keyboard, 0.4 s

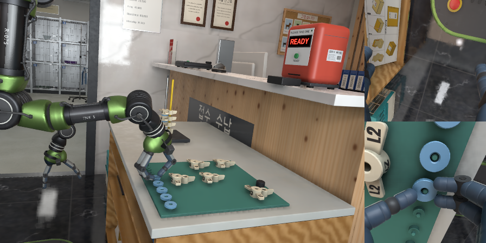R -50 360 835, 0 100 0, -80 0 -60, 18, tips 0 -18 128, 12 18 131, -12 17 131. L -482 570 1210, 22 97 11, -87 24 -42, 126, tips 0 75 145, 12 -74 147, -12 -74 147. Base. Camera 1118, 2 21 98, 100 -9 0

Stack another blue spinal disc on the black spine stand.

R> r10 x15 thumb 0 2 0 index 0 -1 0 middle 0 -1 0
